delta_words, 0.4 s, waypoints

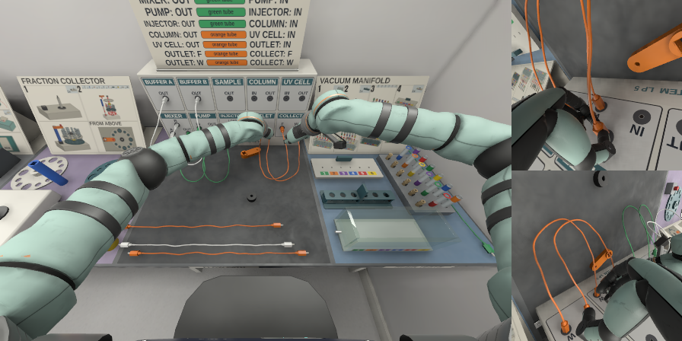R 145 376 446, 33 62 71, -88 47 0, 14, tips 14 21 91, 14 58 92, 6 37 62. L 24 427 567, -18 29 94, -82 -57 2, 3, tips 17 -28 91, 16 -48 91, 5 -38 53. Base. Head 0 46. Camera 1392, 0 78 62, 100 0 0

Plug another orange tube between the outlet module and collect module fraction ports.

R down 1 away 2 tipaway 0 close 1t500500500i500499500m500500499 L left 2 down 2 away 8 tipleft 14 close 3t501474482i505522482m500500500 B500500500
